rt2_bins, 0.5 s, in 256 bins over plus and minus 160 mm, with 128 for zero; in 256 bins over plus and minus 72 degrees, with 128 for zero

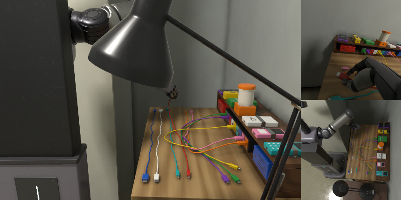R 343 -450 79, 49 -33 -81, -56 -83 0, 5, tips 13 26 104, 13 51 105, 6 37 57, -9 34 51. Base. Camera -808 -349 392, 96 1 -28, 0 -100 -1

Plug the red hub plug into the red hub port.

0 50 84 128 128 128 91 255 128 125 129 127 132 129 128 128 126 128 129 126 128 128 128
